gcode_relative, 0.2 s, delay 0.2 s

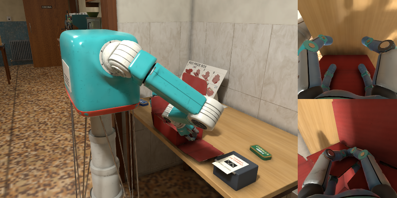R 425 -144 30, 67 7 -74, -54 73 -42, 0, tips 0 -5 121, 6 0 123, 0 8 122, -8 0 122. L 407 171 78, -1 -24 -97, 72 67 -17, 75, tips 0 44 123, 45 0 123, 0 -45 123, -44 0 123. Base. Camera -232 -997 607, 41 85 -34, 90 -43 -1

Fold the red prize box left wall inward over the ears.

T1 G91 G1 X0.0 Y0.0 Z0.0 A0.0 B0.0 C0.0 S0.0
T2 G91 G1 X-0.9 Y-16.9 Z20.3 A5.3 B0.1 C0.1 S60.7
T2 M100 (thumb) 0.0 -3.3 0.0
T2 M100 (index) -2.9 0.0 0.0
T2 M100 (middle) 0.0 2.9 0.0
T2 M100 (ring) 3.8 0.0 0.0
